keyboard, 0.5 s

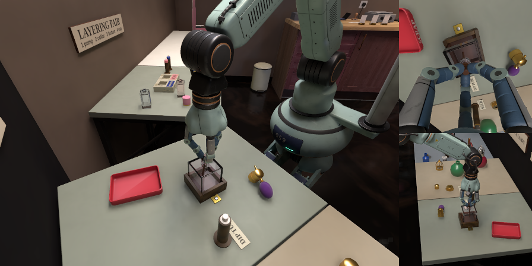R 15 351 380, 1 100 0, 96 0 -28, 7, tips 0 -11 145, 10 6 146, -10 6 146. Base. Camera 473, 0 59 80, 100 0 0

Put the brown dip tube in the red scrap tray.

> r51 x7 thumb 0 -4 3 index 4 3 3 middle -2 3 2
